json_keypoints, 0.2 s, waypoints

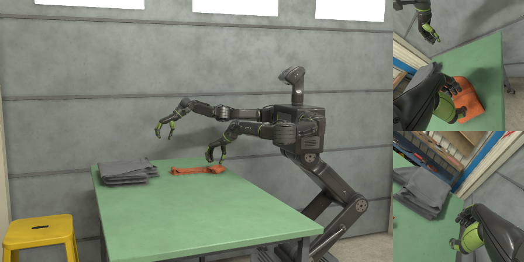R 727 -187 978, 17 2 -98, 98 3 17, 40, tips 15 19 125, 21 74 126, 4 74 125, -13 75 122, -28 76 109. L 493 40 879, 7 -6 -100, -71 70 -9, 35, tips 14 -22 124, 21 -72 125, 4 -72 125, -13 -73 122, -28 -75 109. Base. Camera 1027 1826 1329, -23 -96 -16, -97 23 0
{"right": {"points": [706.5, -188.7, 1095.8, 698.0, -187.7, 972.5, 756.8, -185.6, 982.9], "thumb": [14.5, 19.2, 124.8], "index": [21.3, 73.9, 125.5], "middle": [4.2, 74.1, 125.4], "ring": [-12.6, 74.7, 121.6], "little": [-28.0, 76.3, 109.4]}, "left": {"points": [484.1, 47.2, 998.9, 473.3, 59.3, 876.9, 512.6, 20.7, 882.1], "thumb": [14.4, -22.0, 123.9], "index": [21.4, -72.1, 125.2], "middle": [3.9, -72.4, 125.4], "ring": [-12.7, -73.1, 122.0], "little": [-27.6, -74.5, 109.3]}, "base": [0.0, 0.0, 0.000]}

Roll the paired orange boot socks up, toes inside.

{"right": {"points": [706.0, -188.7, 1096.2, 697.7, -187.7, 972.8, 756.3, -185.7, 983.3], "thumb": [14.6, 19.0, 124.8], "index": [21.3, 74.0, 125.5], "middle": [4.2, 74.2, 125.3], "ring": [-12.6, 74.8, 121.6], "little": [-27.9, 76.5, 109.4]}, "left": {"points": [477.5, 47.1, 999.2, 466.6, 59.3, 877.1, 506.0, 20.6, 882.3], "thumb": [14.5, -21.7, 123.9], "index": [21.3, -72.2, 125.2], "middle": [3.9, -72.5, 125.4], "ring": [-12.7, -73.2, 122.0], "little": [-27.5, -74.7, 109.3]}, "base": [3.7, 0.0, 0.000]}
